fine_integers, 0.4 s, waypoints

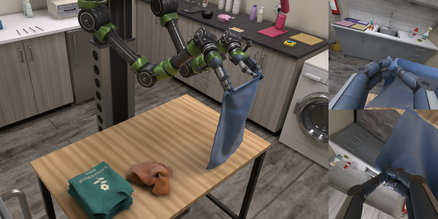R 787 -57 1267, 71 0 -70, -45 76 -46, 0, tips 0 -2 144, 12 14 145, -12 10 148. L 782 156 1259, 93 3 -37, 8 -99 11, 0, tips 0 24 143, 12 7 143, -12 10 140. Base. Camera 1392 -951 1851, -61 57 -56, 66 75 5
78651,-5694,126733,-8161,22300,-3475,0,0,-184,14419,1151,1352,14502,-1152,1006,14759,78155,15575,125938,25615,1953,17306,0,0,2366,14324,1151,730,14303,-1151,1034,14049,0,0,0

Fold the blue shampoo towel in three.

83490,-6072,126784,-7694,21685,-3535,0,0,1179,13674,1152,668,14236,-1152,-637,14052,83383,15356,126100,25554,1034,17891,0,0,-217,13218,1151,2274,13247,-1152,2256,13262,-8,-8,2
